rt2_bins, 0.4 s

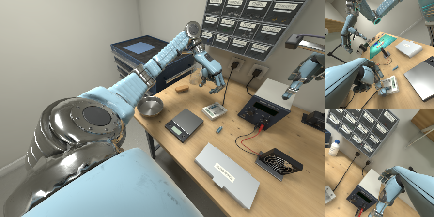R 599 -16 274, 0 0 -100, 100 0 0, 108, tips 16 23 126, 25 155 127, 7 155 127, -11 156 122, -28 156 103. L 551 226 157, -1 7 -100, -8 99 7, 42, tips 16 -60 127, 25 -119 127, 7 -119 127, -9 -63 72, -21 -61 62. Camera 100 58 484, 45 49 -75, 73 -68 0

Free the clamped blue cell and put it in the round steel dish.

0 128 128 128 128 128 128 0 128 128 128 128 128 128 128 128 128 128 128 128 128 128 128 153 91 103 129 128 80 155 128 128 128 128 128 128 128 128 128 128 128 128 128 128 128
